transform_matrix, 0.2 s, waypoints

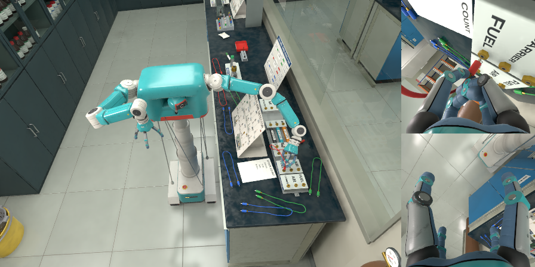R 401 -120 1186, 0 0 -100, 0 100 0, 126, tips 0 -73 123, 72 0 123, 0 72 123, -72 0 123. L 482 639 938, 66 -42 -63, -53 33 -78, 0, tips 0 -15 99, 6 0 123, 0 15 77, -10 0 123. Base. Camera 1345 229 2226, -67 -5 -74, 3 100 -8
right matrix: -1.000 0.000 -0.002 0.401 0.000 1.000 0.000 -0.120 0.002 0.000 -1.000 1.186; gripper: 0.126; thumb: 0.000 -0.073 0.123; index: 0.072 0.000 0.123; middle: 0.000 0.072 0.123; ring: -0.072 0.000 0.123
left matrix: -0.538 -0.531 0.655 0.482 -0.843 0.333 -0.422 0.639 0.006 -0.779 -0.627 0.938; gripper: 0.000; thumb: 0.000 -0.015 0.099; index: 0.006 0.000 0.123; middle: 0.000 0.015 0.077; ring: -0.010 0.000 0.123
base: 0.000 0.000 0.000

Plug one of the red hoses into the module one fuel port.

right matrix: -1.000 0.000 -0.001 0.401 0.000 1.000 0.000 -0.119 0.001 0.000 -1.000 1.186
left matrix: -0.538 -0.531 0.655 0.482 -0.843 0.333 -0.422 0.639 0.006 -0.779 -0.627 0.936; thumb: 0.000 -0.023 0.085; index: -0.004 0.000 0.118; middle: 0.000 0.017 0.079; ring: -0.001 0.000 0.118
